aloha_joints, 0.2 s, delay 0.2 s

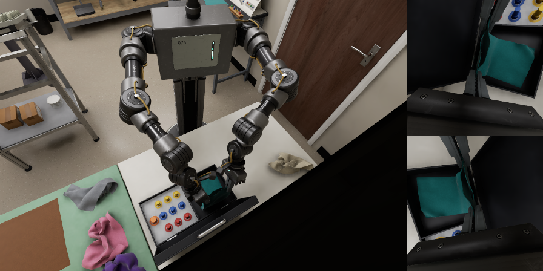R joints 91 6 -108 47 -50 20 29, 731 -62 974, 23 39 -89, 89 28 35, 3. L joints 94 7 -109 69 -52 -7 77, 699 41 974, 41 -19 -89, -89 -27 -36, 3. Torso joints 788. Base. Camera 961 -159 1835, -53 14 -84, 20 98 5
[1.640, 0.127, -1.908, 1.208, -0.914, -0.116, 1.348, 0.02, 1.588, 0.113, -1.893, 0.813, -0.870, 0.353, 0.502, 0.02, 0.788, 0.000, 0.000, 0.000]

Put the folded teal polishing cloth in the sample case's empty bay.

[1.630, 0.150, -1.915, 1.297, -0.890, -0.198, 1.350, 0.00, 1.562, 0.217, -1.826, 1.030, -0.832, 0.170, 0.578, 0.01, 0.788, 0.000, 0.000, 0.000]
